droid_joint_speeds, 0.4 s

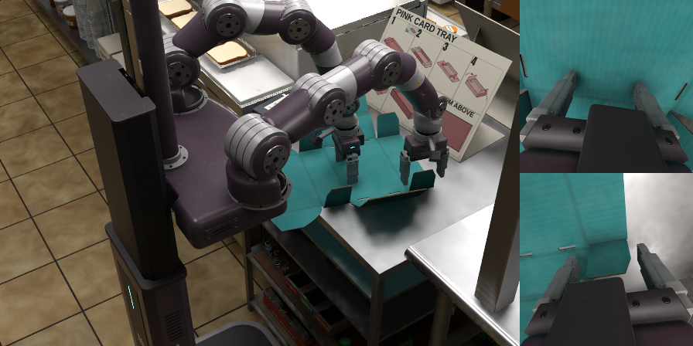R joints -8 77 -6 70 -1 38 -65, 575 -117 56, 3 0 -100, 96 -28 3, 89. L joints -19 50 40 69 0 17 2, 458 51 15, 6 -2 -100, -29 -96 0, 87. Torso joints 811. Base. Camera -469 -1185 1287, 36 68 -64, 86 -50 -4

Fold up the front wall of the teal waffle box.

[-0.03, -0.07, 0.08, 0.14, 0.00, -0.15, 0.03, 0.06, 0.00, 0.00, 0.00, 0.00, 0.00, 0.00, 0.00, 0.07, 0.000, 0.000, 0.000, 0.000]
